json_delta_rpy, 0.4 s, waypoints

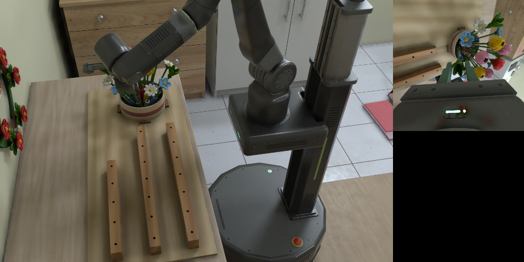R 528 30 221, -13 -49 -86, 4 -87 49, 31. Base. Camera 505 1095 1030, -12 -71 -69, -98 17 0

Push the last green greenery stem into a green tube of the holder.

{"arm": {"position": {"x": -0.4, "y": -3.1, "z": -1.4}, "rotation": {"roll": -0.1, "pitch": -0.1, "yaw": 0.0}, "grip": 0.26}}
